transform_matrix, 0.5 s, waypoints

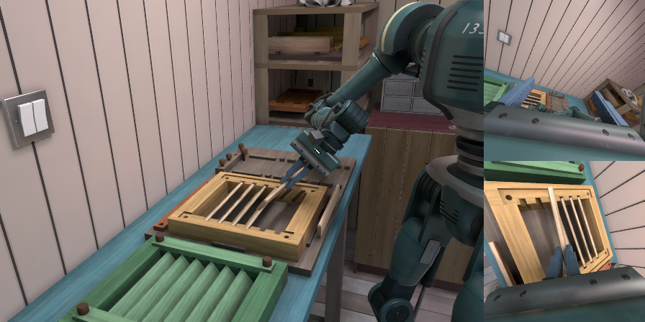R 433 -90 119, 66 -14 -74, 56 -56 61, 8. L 284 101 574, 60 -78 -18, -70 -62 35, 110. Base. Camera 713 720 529, -19 -90 -38, -97 22 -4
right matrix: 0.502 0.563 0.657 0.433 0.816 -0.559 -0.145 -0.090 0.286 0.609 -0.740 0.119; gripper: 0.008
left matrix: 0.386 -0.705 0.595 0.284 0.079 -0.617 -0.783 0.101 0.919 0.349 -0.182 0.574; gripper: 0.110
base: 0.000 0.000 0.000

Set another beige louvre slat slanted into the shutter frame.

right matrix: 0.401 0.613 0.681 0.428 0.883 -0.457 -0.109 -0.066 0.244 0.645 -0.724 0.099; gripper: 0.000
